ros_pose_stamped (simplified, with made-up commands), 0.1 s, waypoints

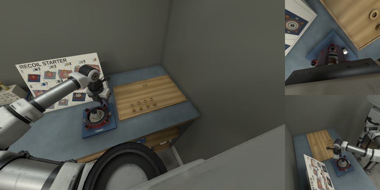R 655 80 75, 1 0 -100, -50 -87 -1, 25. Base. Camera 243 -25 574, 61 -21 -76, -32 -95 0
pose: {position: {x: 0.6549, y: 0.0797, z: 0.0752}, orientation: {x: -0.967, y: 0.256, z: -0.007, w: 0.001}}
gripper: {position: 0.0246}
base: {forward: 0.0000, left: 0.0000, turn_left: 0.000}

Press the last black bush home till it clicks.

pose: {position: {x: 0.6549, y: 0.0797, z: 0.0750}, orientation: {x: -0.967, y: 0.256, z: -0.006, w: 0.001}}
base: {forward: 0.0004, left: -0.0004, turn_left: 0.000}
